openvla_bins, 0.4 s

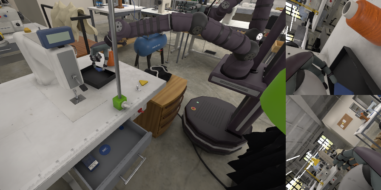R 290 -620 903, -95 13 -30, -30 -70 64, 114, tips 15 -24 137, 21 109 141, 4 109 141, -13 110 136, -28 111 118. L -256 -161 749, -26 94 24, 90 32 -31, 27, tips 15 -8 139, 15 -65 140, 6 -35 75, -9 -32 66, -23 -33 59. Camera 1196, 4 -76 -64

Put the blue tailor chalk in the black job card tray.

128 128 128 128 128 128 255 128 128 128 128 128 128 128 128 128 128 128 128 128 128 128 126 147 144 128 128 128 56 128 128 128 128 128 128 128 128 128 128 128 128 128 128 128
